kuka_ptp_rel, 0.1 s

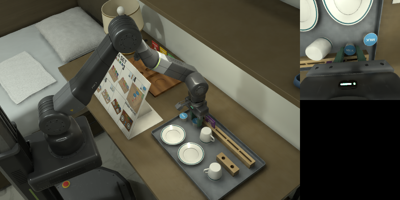R joints 5 57 74 0 49 -14, 625 -119 33, 0 0 -100, -16 99 0, 36. Torso joints 451. Base. Camera 187 -904 1126, 20 66 -72, 92 -38 -10

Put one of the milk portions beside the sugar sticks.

GRIP(30.8)
